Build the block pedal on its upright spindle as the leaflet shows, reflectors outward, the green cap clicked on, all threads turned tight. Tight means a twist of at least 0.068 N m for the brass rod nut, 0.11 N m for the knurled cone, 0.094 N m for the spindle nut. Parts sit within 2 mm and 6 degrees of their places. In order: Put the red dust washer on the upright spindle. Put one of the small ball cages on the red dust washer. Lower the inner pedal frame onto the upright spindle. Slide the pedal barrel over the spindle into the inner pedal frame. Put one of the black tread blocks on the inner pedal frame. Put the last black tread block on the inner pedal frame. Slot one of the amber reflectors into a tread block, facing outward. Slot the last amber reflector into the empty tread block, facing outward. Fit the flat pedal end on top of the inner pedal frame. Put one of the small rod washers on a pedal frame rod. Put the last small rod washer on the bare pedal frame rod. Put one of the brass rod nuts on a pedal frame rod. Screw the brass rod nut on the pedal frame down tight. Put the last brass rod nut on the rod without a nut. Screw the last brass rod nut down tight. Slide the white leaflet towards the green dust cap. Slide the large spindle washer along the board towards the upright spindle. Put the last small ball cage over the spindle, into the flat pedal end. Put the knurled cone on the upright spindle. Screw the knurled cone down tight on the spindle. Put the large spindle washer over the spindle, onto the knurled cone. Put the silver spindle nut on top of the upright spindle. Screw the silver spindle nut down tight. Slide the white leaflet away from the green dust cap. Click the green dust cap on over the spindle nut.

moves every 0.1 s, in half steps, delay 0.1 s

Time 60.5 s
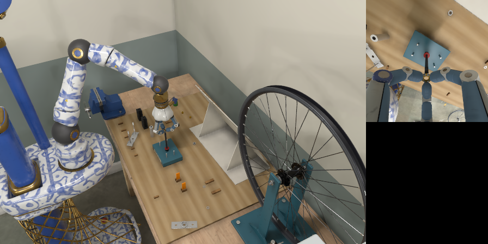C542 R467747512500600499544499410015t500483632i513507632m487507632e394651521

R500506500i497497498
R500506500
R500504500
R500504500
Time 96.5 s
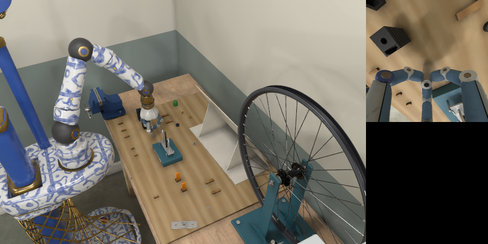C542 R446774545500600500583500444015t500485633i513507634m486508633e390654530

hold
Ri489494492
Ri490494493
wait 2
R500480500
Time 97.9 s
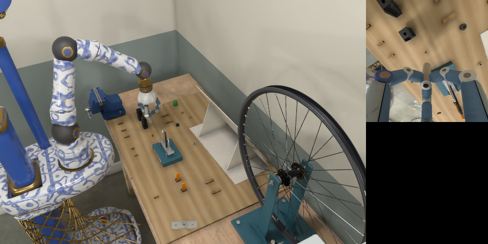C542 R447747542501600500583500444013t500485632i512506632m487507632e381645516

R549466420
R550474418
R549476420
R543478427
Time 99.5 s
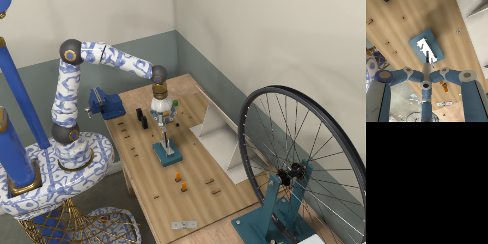C542 R466735512499600499583500444013t500485632i512506632m487507632e390646512

R501506503
R500506500
R500506500
R500506500
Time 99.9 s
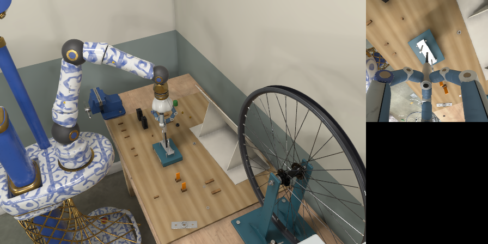C542 R467737513499600499583500444013t500485632i512506632m487507632e391646513

R500504500
R500504500
R500504500
R500504500
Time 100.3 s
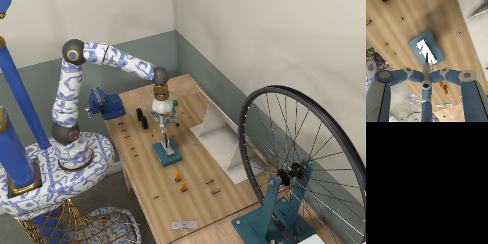C542 R467738513499600499583500444013t500485632i512506632m487507632e391647513

R500504500
R500506500
R500508500
R500506500
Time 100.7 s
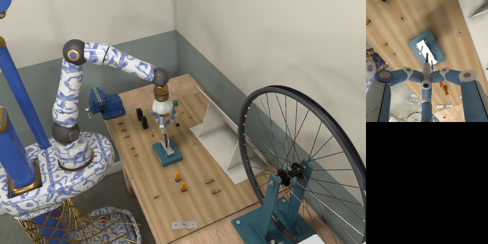C542 R467739513499600499583500444013t500485632i512506632m487507632e392647514

hold
hold
R500518500
R501538498
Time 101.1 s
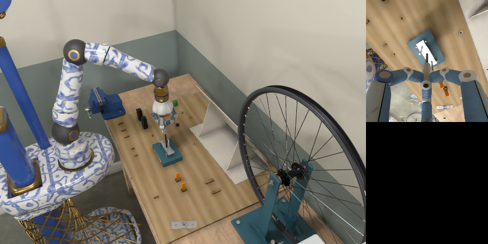C542 R467740513499600499583500444013t500485632i512506632m487507632e392647514

R501552498
R500556500
R498558499
R498554499
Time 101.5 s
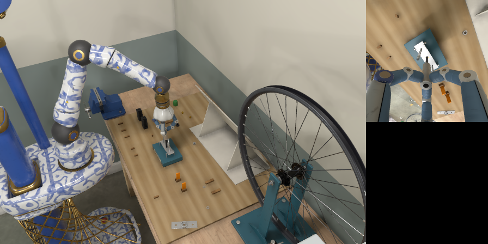C542 R467751513499600499583501444013t500485632i512506632m487507632e397650518

R498546499
R498534499
R498518499
hold
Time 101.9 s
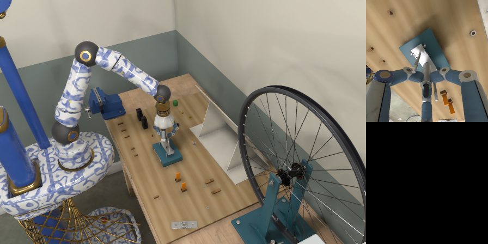C542 R467760513499600499583501444013t500485632i512506632m487507632e400652519

hold
hold
R501502498
R501506498
R498510499
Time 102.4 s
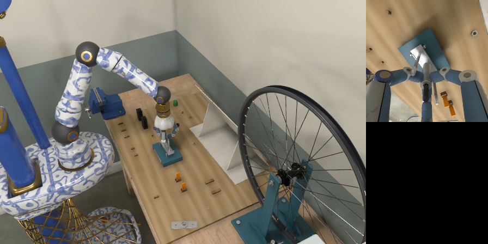C542 R467761513499600499583500444013t500485632i512506632m487507632e401653520

R498512499
R498510499i490495494m511493492
R500498500
hold
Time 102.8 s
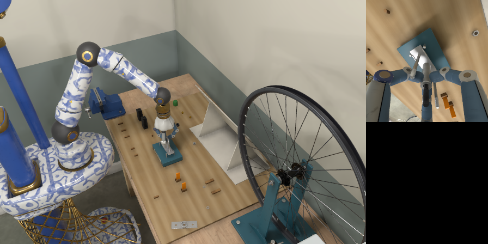C542 R467762513499600499583500444013t500485632i512506632m487507631e401653520

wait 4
Rt500505497i493496496m508495495
Rt500502499i498499499m502498499
Rt500499500i501500500m499500500
Rt500498500i501501500m499501500
Rt500498500i502501500m498501500
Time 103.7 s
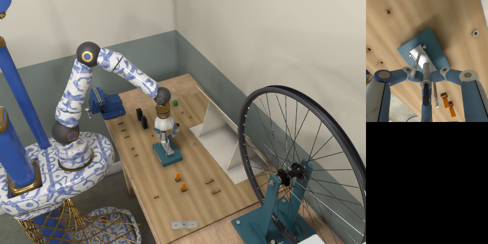C542 R467762513499600499583500444016t500483632i513507632m486508632e401653520

Rt500497500i502501500m498501500
Rt500494500i507504500m495503500
Rt500489500i511507500m490506500
Rt500489501i511507500m490506500
Rm492505500
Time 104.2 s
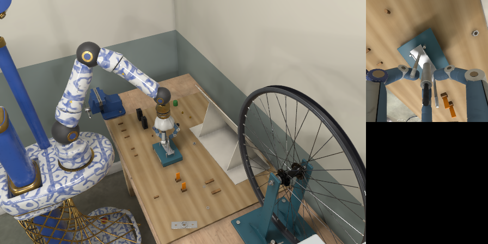C542 R467762513499600499583500444033t500474632i521512632m479512632e401653520

hold
hold
hold
hold
R498496499
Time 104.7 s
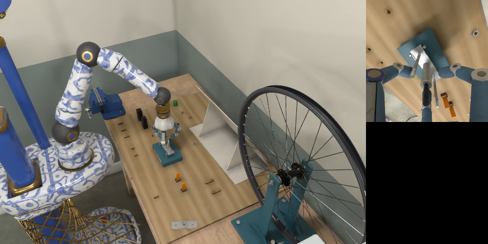C542 R467762513499600499583500444046t500469633i526515633m473515632e401653520

R498478499500496500500
R500458500500488500500
R499440502500462500500
R495436509499436502500
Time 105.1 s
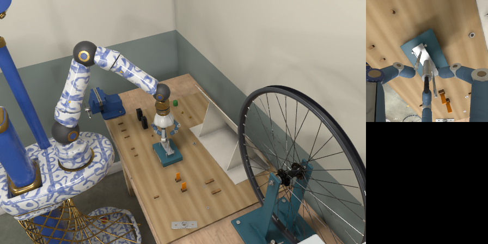C542 R467756513499600499587500450046t500469633i527515633m473515632e399651518

R485446524499424502500
R474466541501422503500
R465492554502422501500
R463510557502422501500
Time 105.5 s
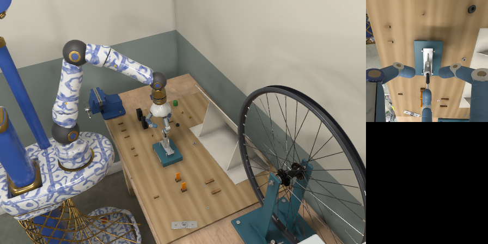C542 R462746520500600499599501510046t500469633i527515633m473515632e391646511

R462520559502422501500
R462522559501422503500
R462522559502422501500
R462522559500424500500
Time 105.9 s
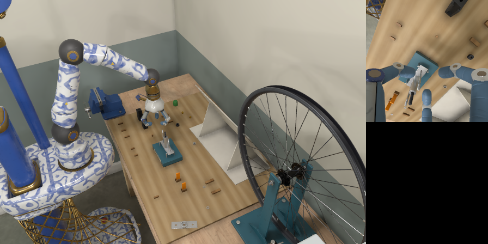C542 R454751533500600499578501563046t500469633i527515633m473515632e389645511

R462520559500424500500
R462522559502422501500
R460522558502422501500
R462522559502422501500e496506520
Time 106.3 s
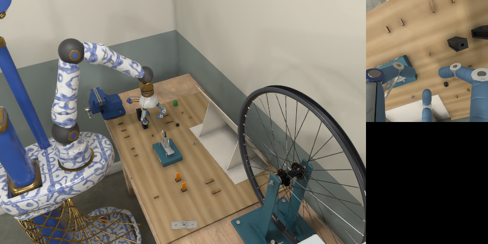C542 R446756545500600499531501595046t500469633i527515633m473515632e388646513

R462520559502422501500
R463522557502424501500
R465524554500426500500
R468528549500432500500
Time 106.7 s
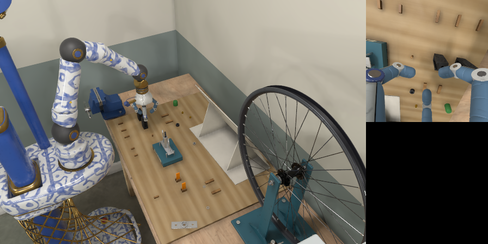C542 R439760556500600499482501598046t500469633i527515633m473515632e388647517

R478528534502454501500
R489526517502478501500
hold
R500504500500498500500
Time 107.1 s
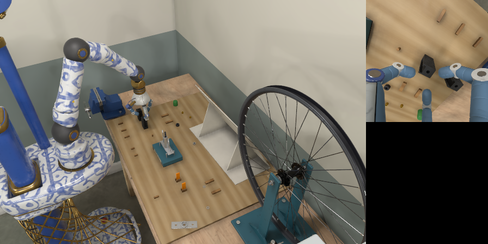C542 R435765562500600499455501589046t500469633i527515633m473515632e389649521

hold
R500500500
R500504500
R496520498500502500500
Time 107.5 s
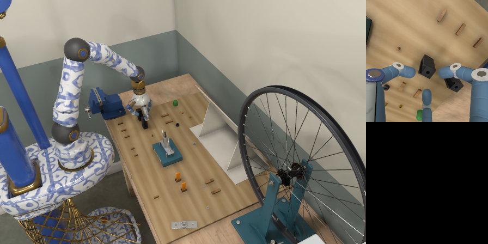C542 R435766562500600500454501589046t500469633i527515633m473515632e390649521

R497536496502504501500
R497540496
R501532498
R500518500
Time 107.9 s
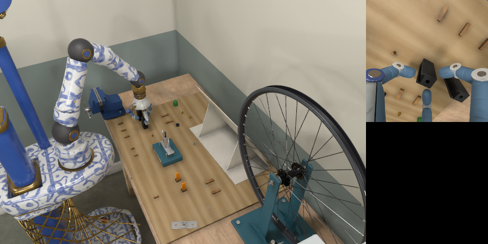C542 R434773562500600500456500590046t500469633i527515633m473515632e393652524

hold
hold
Rt500499499
Rt500503499i496498500m504498500
hold
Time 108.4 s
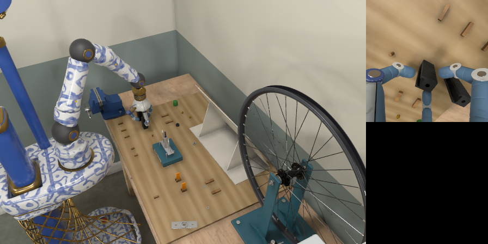C542 R434774562500600500456500590045t500469633i526515633m474515632e393652525

Ri496498500
Rt500505500i496498500m504498500
Rt500505500i496498500m504498500
Ri496498500m504498500
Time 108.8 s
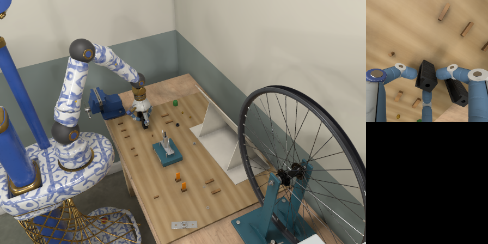C542 R434774562500600500456500590034t500475632i521512633m478513632e393652525

Rt500503500i496497500m504498500
Rt500503500i496497500m504498500
Rt500503500i499500500m500500501
Rt500503500i500501500m499500500
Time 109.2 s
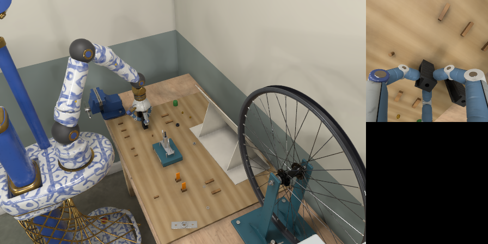C542 R434774562500600500456500590027t500479632i518510633m481511633e393652525

Rt500504500
Rt500504500
Rt500499500i499499499m501500499
Rt500500499i495497498m505498498
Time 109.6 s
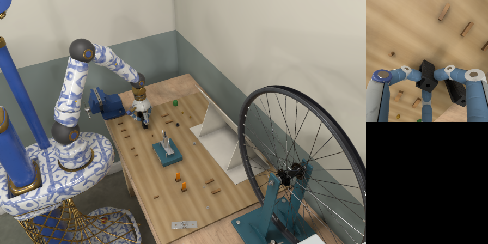C542 R434774562500600500456500590026t500482633i519511633m480511633e393652525

Rt500503497i492495495m508496496
Rt500506496i490495494m510495494
Rt500505497
Rm509496495
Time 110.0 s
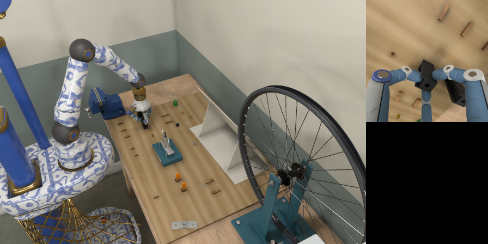C542 R434774562500600500456500590023t500483631i518509632m481510632e393652525

hold
hold
R501478498
R502454496
R510428485
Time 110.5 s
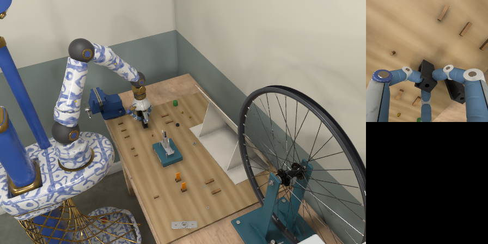C542 R434771562500600501456499590022t500484630i518509632m481509632e393651524

R520416470
R536422449
R549436428
R556448419
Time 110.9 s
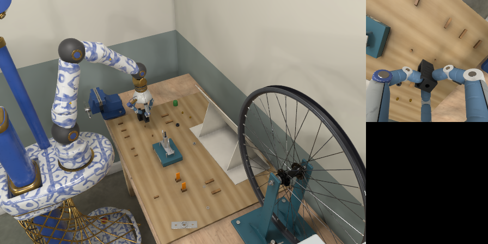C542 R440755554500600501456499590022t500484630i518509632m481509632e388646514

R557452417
R557452417
R558452415m510498495
R559452418
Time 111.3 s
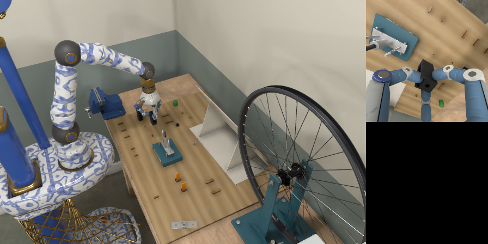C542 R452745536500600501456499590022t500484630i518509632m481509632e387644506

R559454418
R557454417
R557458417e520504497
R552472426
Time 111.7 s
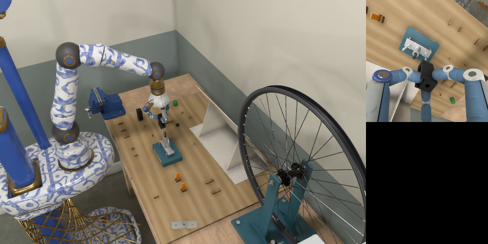C542 R466734516500600501456499590022t500484630i518509632m481509632e391644502

R542492441
R526514464498500499500
R510526485
R501520498
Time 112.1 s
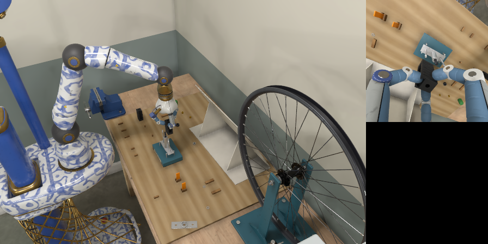C542 R472735508500600500456500590022t500484630i518509632m481509632e395645502

hold
hold
hold
R498500499
R498504495t500501500m511499495
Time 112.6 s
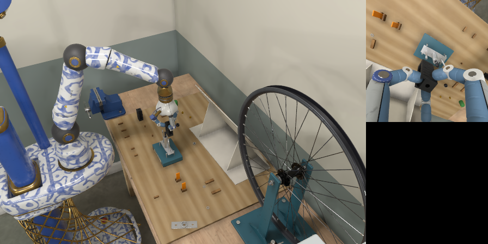C542 R472736508500600500456500590022t500484630i518509632m481509632e396646502

R497506492502498501500
R497508494504498502500
R497508494
R496508491503498504500
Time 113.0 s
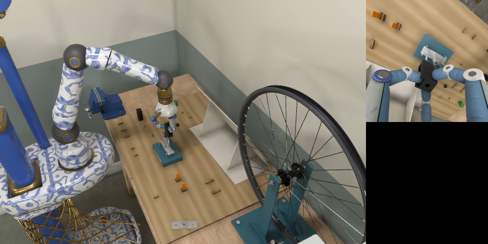C542 R471738507500600501455499589022t500484630i518508632m481509632e396646502

R496508491
R497508494
R497508496502500501500
R500506500
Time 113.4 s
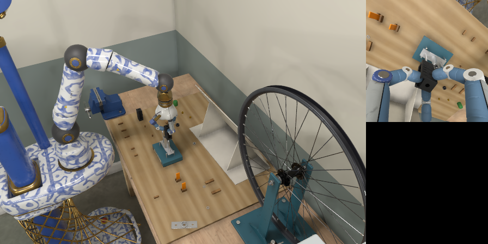C542 R471739505498600502454497589022t500484630i518508632m481509632e397646501

R500504500
R500504500
R500504500
R501506498
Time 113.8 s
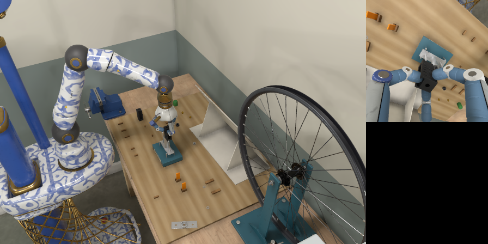C542 R470741505498600503454496589022t500484630i518508632m481509632e397646501

R500504500
R500504500
R500506500i489498494
R500508500
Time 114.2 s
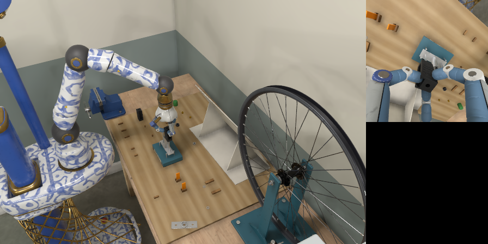C542 R471742505498600503454496589022t500484630i519508632m481509632e398646501

hold
R499504502
hold
R500502500
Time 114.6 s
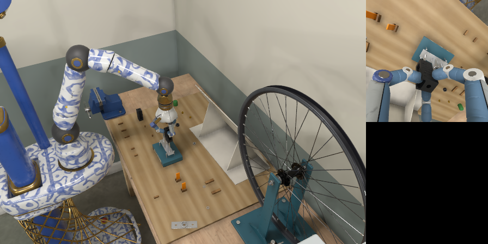C542 R471743505498600503454496589022t500485630i518508632m481509632e398646501

hold
hold
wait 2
Rt500500501i488498493m511498494
hold
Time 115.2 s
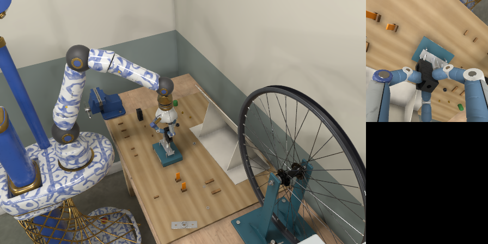C542 R471743505498600503454496589022t500485630i518508632m481509632e398646501

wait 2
R500488500
R500474500
R500470500
R500474500
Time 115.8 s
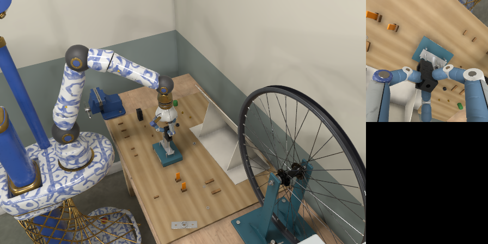C542 R471740505498600503454496589022t500484631i518508632m481509632e397646501

R500484500
hold
R500498500
hold
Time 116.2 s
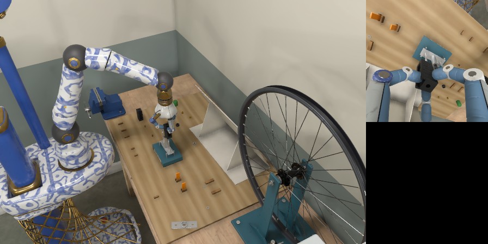C542 R471737505498600503454496589022t500484631i518508632m481509632e396645500

hold
R500498509496500498500i488499493
R502498517495502497500
R503498520496502495500
R503498515497502496500
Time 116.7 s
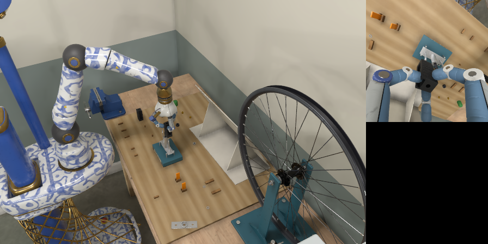C542 R471736508499600500455499589022t500484631i518508632m481509632e395645502

hold
hold
hold
R499500497
R498504495504500502500
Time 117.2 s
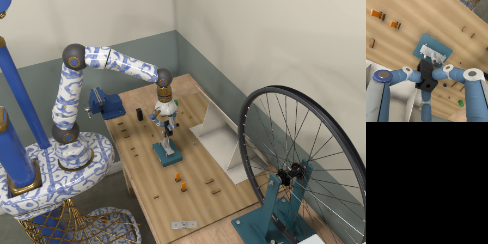C542 R471736509500600500455500589022t500484631i518508632m481509632e395645502

R499506493505500503500
R498508490506500505500
R498508490504500505500
R497508492505500503500
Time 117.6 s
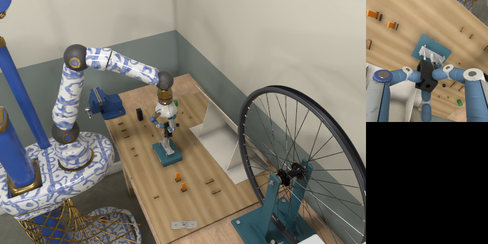C542 R471738507497600503455496589022t500484631i518508632m481509632e396646501

R497508492505502503500
R498508490507500504500
R501508494
R499506497
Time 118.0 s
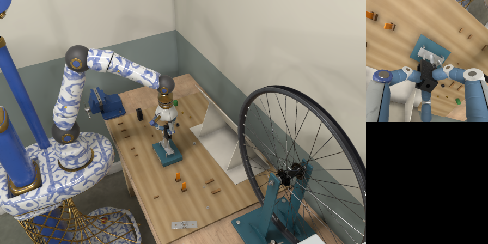C542 R471740505495600508456491589022t500484631i518508632m481509632e398646500

R498504499i488500494
R500504500
R500506500
hold
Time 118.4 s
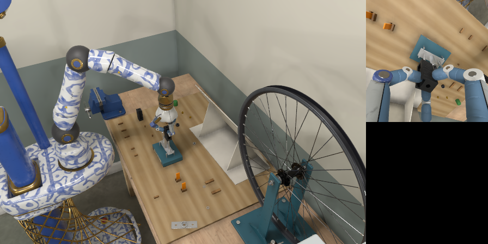C542 R470741505495600508456491589022t500484631i518508632m481509632e399646500

R500504500m511499494
R500504500
R500506500
R500504500
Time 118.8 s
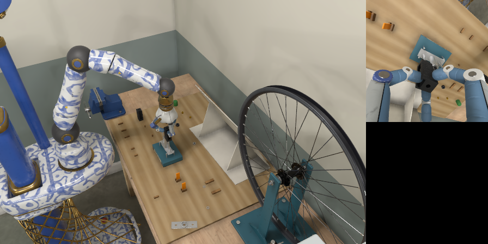C542 R470742505495600508456491589022t500484631i518509632m481509632e399647500

R500504500
R500504500
hold
hold
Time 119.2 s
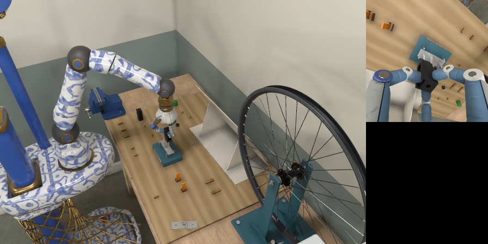C542 R470743505495600508456491589022t500484631i518509632m481509632e399647501

hold
R500514500
R500532500
R500544500
R499548497
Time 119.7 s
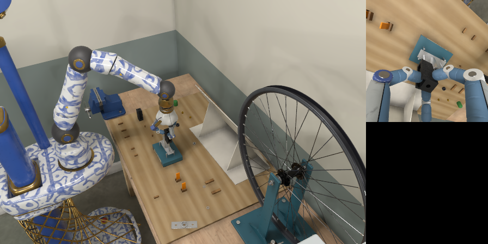C542 R470746506495600508456491589022t500484631i518509632m481509632e401648501

R499550497
R498548499
R500538500
R500526500
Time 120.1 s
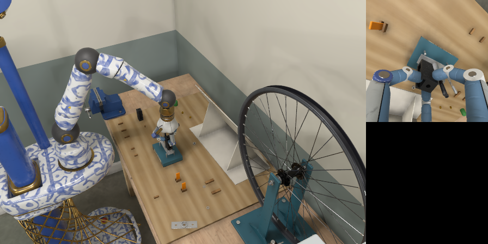C542 R470758505495600508455491589022t500484631i518509632m481509632e406651502

R500514500
hold
hold
hold
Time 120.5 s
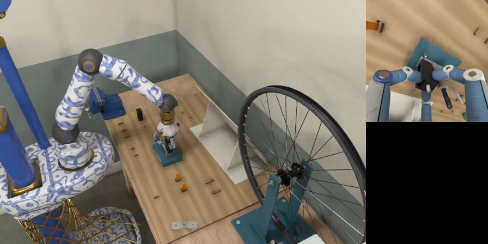C542 R470761505495600508456491589022t500484631i518509632m481509632e407651502

R500502500
R500506500t500499500
R500510500
R500510500t500502498i491496494m509496495
R500508500
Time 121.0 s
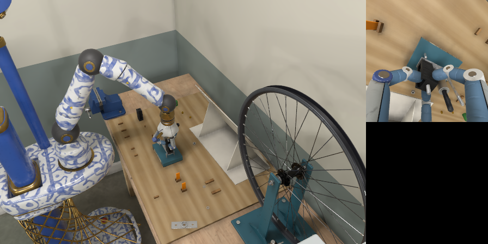C542 R470762505495600508456491589022t500484631i518508632m481509632e408652503

R500498500
Ri491498496m509498496
hold
hold
